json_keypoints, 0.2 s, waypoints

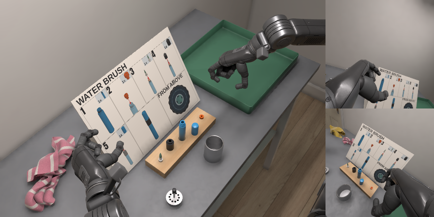R 431 -207 204, -6 26 -96, 98 20 -1, 32, tips 16 14 111, 16 77 109, 6 43 75, -10 40 66, -22 39 59. L 533 209 324, 27 -89 -37, -96 -20 -20, 32, tips 15 -13 125, 15 -78 125, 6 -44 75, -10 -40 67, -21 -40 60. Camera 132 521 1008, 39 -52 -76, -82 -58 -2
{"right": {"points": [438.5, -238.2, 319.6, 406.2, -212.3, 204.0, 456.8, -202.0, 203.7], "thumb": [16.5, 13.5, 110.7], "index": [16.2, 76.9, 108.5], "middle": [6.0, 43.4, 74.6], "ring": [-9.8, 40.3, 66.4], "little": [-21.6, 38.5, 59.5]}, "left": {"points": [500.4, 315.2, 368.6, 507.8, 203.2, 318.8, 557.7, 213.9, 329.4], "thumb": [15.2, -13.5, 124.7], "index": [15.5, -77.7, 125.5], "middle": [6.0, -43.6, 74.6], "ring": [-10.0, -40.4, 66.6], "little": [-21.0, -39.6, 59.6]}}

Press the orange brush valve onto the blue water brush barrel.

{"right": {"points": [454.8, -232.7, 299.7, 429.6, -205.6, 184.0, 466.5, -198.1, 183.8], "thumb": [16.9, 24.5, 106.6], "index": [16.6, 69.5, 107.9], "middle": [5.9, 43.1, 74.7], "ring": [-9.7, 40.5, 65.8], "little": [-21.5, 38.8, 60.0]}, "left": {"points": [481.9, 269.5, 340.2, 492.5, 160.8, 286.9, 530.6, 168.6, 293.0], "thumb": [15.3, -22.8, 124.7], "index": [15.5, -69.8, 125.5], "middle": [5.9, -43.2, 74.8], "ring": [-10.1, -40.1, 66.6], "little": [-20.7, -39.1, 60.1]}}
